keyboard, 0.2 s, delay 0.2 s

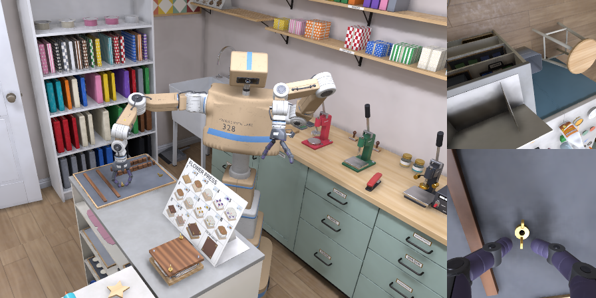R -465 1144 1678, 0 100 0, 91 0 42, 19, tips 0 -18 147, 0 18 147. L 276 838 1450, -1 91 -42, 48 -36 -80, 126, tips 0 101 127, 0 -100 130. Base. Camera 2031, 3 48 88, 100 -5 0

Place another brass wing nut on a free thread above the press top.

R> x16 thumb 0 4 0 index 0 -4 0
